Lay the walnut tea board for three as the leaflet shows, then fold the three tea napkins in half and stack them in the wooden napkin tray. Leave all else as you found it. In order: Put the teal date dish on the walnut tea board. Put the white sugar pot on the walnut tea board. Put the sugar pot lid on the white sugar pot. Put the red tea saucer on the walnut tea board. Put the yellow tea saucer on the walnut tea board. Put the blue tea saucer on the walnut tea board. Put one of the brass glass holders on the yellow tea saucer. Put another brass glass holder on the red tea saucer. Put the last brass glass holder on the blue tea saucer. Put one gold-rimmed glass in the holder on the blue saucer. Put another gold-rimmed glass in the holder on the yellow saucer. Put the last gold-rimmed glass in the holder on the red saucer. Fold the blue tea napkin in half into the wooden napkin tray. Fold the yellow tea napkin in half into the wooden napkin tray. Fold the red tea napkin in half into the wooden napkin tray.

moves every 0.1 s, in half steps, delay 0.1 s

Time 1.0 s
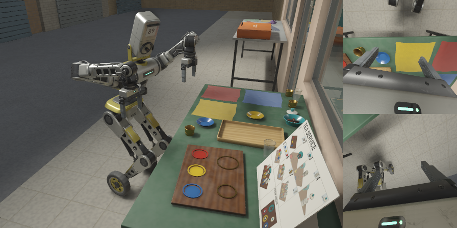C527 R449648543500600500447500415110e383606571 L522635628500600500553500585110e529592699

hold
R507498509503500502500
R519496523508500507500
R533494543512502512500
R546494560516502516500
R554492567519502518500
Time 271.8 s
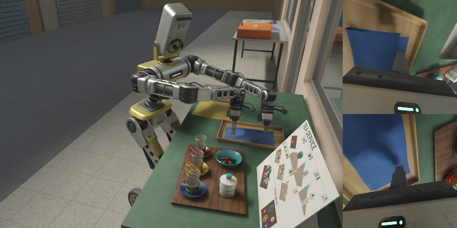C527 R576683551492595469470468410000e516621537 L615683538496592461472461412000e588636626

R493510477 L491508476495500501500
R493514480 L495514481
R496514486499500502500 L496514486497500501500
R496510491 L496510491
R498506496 L498506496
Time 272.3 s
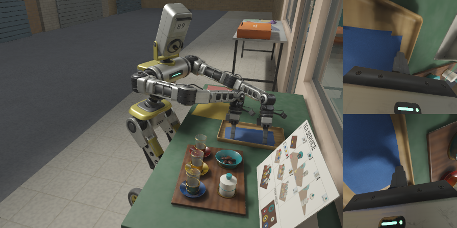C527 R574686545491594467471466411000e514622535 L613686533495590457472458414000e585637622

hold
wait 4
R501502498
L501502498
R500504500
R500504500
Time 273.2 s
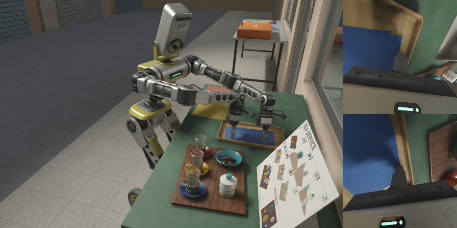C527 R574687545491594467471466411000e514622535 L612687532495590458472458414000e584637621

R498504499
R499504497
R499506497
R500506500
R501504503 L501502503
R501504505 L501502505
R501506505 L503502506
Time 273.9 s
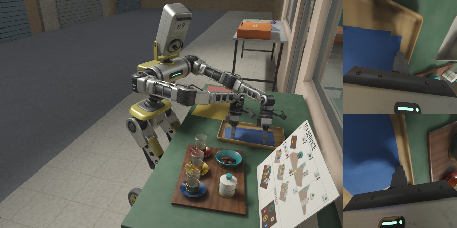C527 R574687545491594467471466411000e514623535 L612687532495590457472458414000e584638621

R501506505 L501502505
R502506508 L502504504
R502506508 L504504505
R502506508 L503504506
R502506508 L503504506
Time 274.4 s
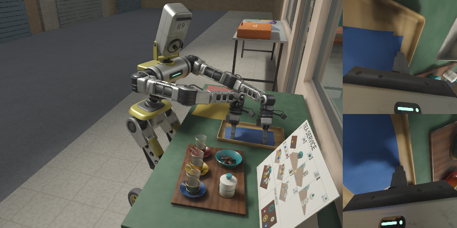C527 R575687546491594467471466411000e515623536 L613687534495590457472458414000e585638623

R502506508 L503506506
R501506505 L501506505500500500500
R501506505 L501506505
R501506505 L503506506
L502506504
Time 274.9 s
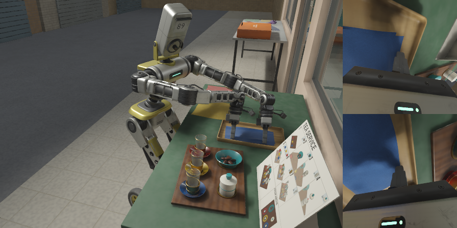C527 R575687547491594467471466411000e516623537 L613687535495590457472457414000e587639625

R501506503
hold
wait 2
R501506503 L501506503
R501504505 L502506504
R501506505 L501506505
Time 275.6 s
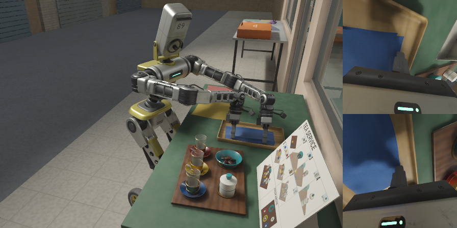C527 R575687548491594467471466411000e516623537 L614687536495590457472457414000e587639625

R501506505 L503506506
R503506506 L503506506
R503506506 L503506506
R501506505 L501506505
R501506505 L501506505
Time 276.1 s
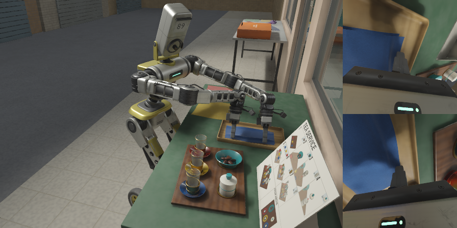C527 R576687549491594467471466411000e516623538 L614687537495590457472457414000e588639627

R500506507 L503508506
R500506507 L503508506
R501506505 L503508506
R503506506 L502508508
L502508508
